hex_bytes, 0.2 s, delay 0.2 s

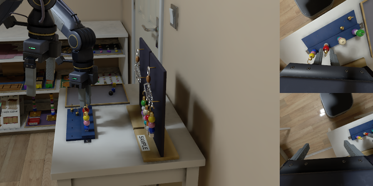R -251 326 855, -12 99 0, 14 2 99, 110. L -186 502 1126, -1 100 0, 39 0 92, 21. Base. Camera 594, 0 38 92, 100 0 0

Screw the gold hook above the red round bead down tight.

8008008008008008000008008078028028012D5CF0800800800
